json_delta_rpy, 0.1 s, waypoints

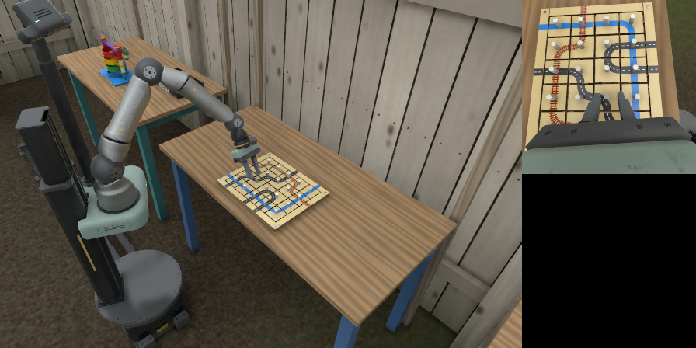R 586 -45 844, 24 -43 -87, -88 -48 0, 30. Base. Camera 295 -1167 1809, 21 74 -64, 96 -28 0

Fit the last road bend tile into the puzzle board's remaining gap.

{"arm": {"position": {"x": -54.5, "y": 6.4, "z": 57.5}}, "base": {"forward": 0.0, "left": 0.1, "turn_left": 0.0}}
